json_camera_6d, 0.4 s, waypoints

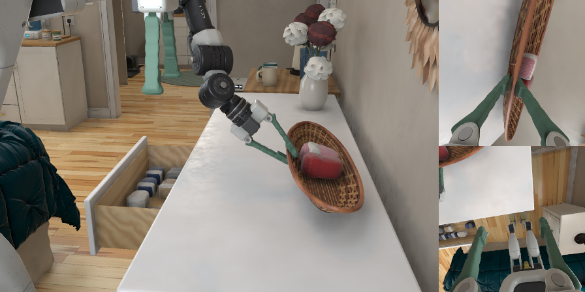R -100 -119 811, 1 94 34, -13 34 -93, 124. L 180 24 1159, 75 64 16, 65 -69 -32, 7. Camera 1331, -1 -94 -34
{"right": {"position": [-0.100, -0.119, 0.811], "rotation": [0.991, 0.037, -0.129, -0.134, 0.336, -0.932], "gripper": 0.124}, "left": {"position": [0.180, 0.024, 1.159], "rotation": [0.093, -0.341, 0.936, 0.653, -0.688, -0.316], "gripper": 0.007}}

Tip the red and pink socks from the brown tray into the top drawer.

{"right": {"position": [-0.101, -0.119, 0.811], "rotation": [0.991, 0.036, -0.130, -0.134, 0.336, -0.932], "gripper": 0.124}, "left": {"position": [0.159, 0.012, 1.176], "rotation": [0.110, -0.335, 0.936, 0.632, -0.703, -0.326], "gripper": 0.000}}
